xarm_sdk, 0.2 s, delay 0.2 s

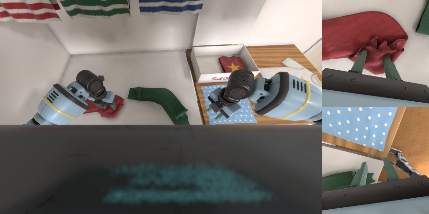R 379 -243 214, 0 0 -100, -84 -54 -1, 40. L 448 274 143, 0 0 -100, -14 -99 0, 42. Base. Head 0 62. Camera 136 0 729, 47 0 -88, 0 -100 0
right.set_servo_cartesian([378.9, -242.8, 214.2, -179.7, 0.0, -57.5])
right.set_gripper_position(307)
left.set_servo_cartesian([448.4, 273.7, 143.5, 179.8, 0.0, -8.2])
left.set_gripper_position(327)
base.move(0.0, 0.0, 0.0)
head.move(0.0, 61.9)

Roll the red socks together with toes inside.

left.set_servo_cartesian([448.4, 273.7, 143.6, 179.8, 0.1, -8.2])
left.set_gripper_position(271)
base.move(0.0, 0.1, 0.0)
